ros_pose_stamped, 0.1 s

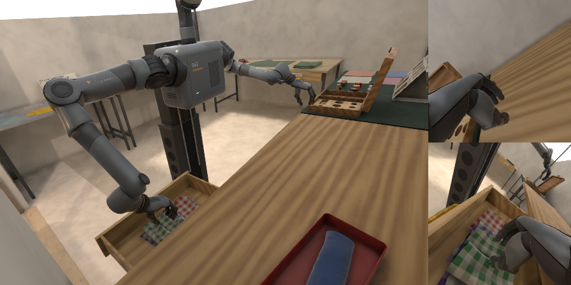R 178 -418 759, 0 3 -100, 9 100 3, 33, tips 17 23 123, 26 72 125, 6 72 124, -15 73 121. L 410 472 963, 21 3 -98, -96 -19 -21, 28, tips 17 -25 124, 26 -69 125, 6 -69 125, -15 -69 121. Base. Camera 749 -716 1379, -58 66 -47, 78 61 -11
right_pose: {position: {x: 0.1781, y: -0.4177, z: 0.7591}, orientation: {x: 0.045, y: 0.999, z: 0.014, w: 0.000}}
right_gripper: {position: 0.0327}
right_thumb: {thumb_x: 0.0172, thumb_y: 0.0228, thumb_z: 0.1232}
right_index: {index_x: 0.0258, index_y: 0.0717, index_z: 0.1249}
right_middle: {middle_x: 0.0056, middle_y: 0.0725, middle_z: 0.1242}
right_ring: {ring_x: -0.0149, ring_y: 0.0725, ring_z: 0.1209}
left_pose: {position: {x: 0.4103, y: 0.4718, z: 0.9630}, orientation: {x: -0.767, y: 0.633, z: -0.072, w: 0.077}}
left_gripper: {position: 0.0279}
left_thumb: {thumb_x: 0.0169, thumb_y: -0.0246, thumb_z: 0.1236}
left_index: {index_x: 0.0255, index_y: -0.0688, index_z: 0.1247}
left_middle: {middle_x: 0.0056, middle_y: -0.0691, middle_z: 0.1247}
left_ring: {ring_x: -0.0146, ring_y: -0.0693, ring_z: 0.1211}
base: {forward: 0.0000, left: 0.0000, turn_left: 0.000}

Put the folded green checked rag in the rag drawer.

right_pose: {position: {x: 0.1786, y: -0.4161, z: 0.7481}, orientation: {x: 0.045, y: 0.999, z: 0.004, w: 0.003}}
right_gripper: {position: 0.0346}
right_thumb: {thumb_x: 0.0172, thumb_y: 0.0211, thumb_z: 0.1234}
right_index: {index_x: 0.0258, index_y: 0.0724, index_z: 0.1243}
right_middle: {middle_x: 0.0056, middle_y: 0.0727, middle_z: 0.1242}
right_ring: {ring_x: -0.0151, ring_y: 0.0724, ring_z: 0.1210}
left_pose: {position: {x: 0.4107, y: 0.4720, z: 0.9627}, orientation: {x: -0.767, y: 0.633, z: -0.072, w: 0.077}}
left_gripper: {position: 0.0280}
left_thumb: {thumb_x: 0.0168, thumb_y: -0.0247, thumb_z: 0.1236}
left_index: {index_x: 0.0253, index_y: -0.0688, index_z: 0.1247}
left_middle: {middle_x: 0.0056, middle_y: -0.0690, middle_z: 0.1247}
left_ring: {ring_x: -0.0150, ring_y: -0.0696, ring_z: 0.1213}
